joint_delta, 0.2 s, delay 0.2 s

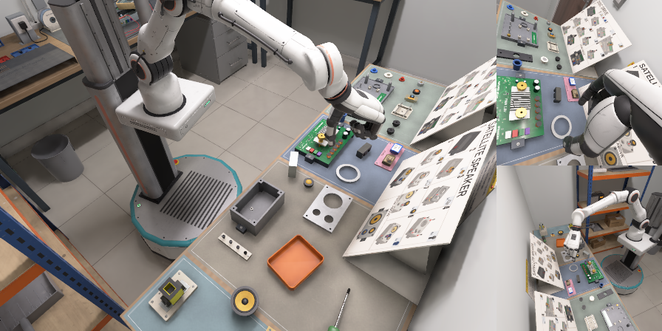R joints 12 35 72 18 62 -86, 774 -36 1003, 0 -1 -100, 77 64 -1, 52, tips 21 16 176, 22 117 178, 9 62 105, -14 57 94, -30 55 85. Torso joints 494. Camera 815 -714 1609, -32 58 -75, 90 43 -5

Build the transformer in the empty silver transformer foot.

R447651270451684352501t500500500i500500500m500500500r500500499l500500500
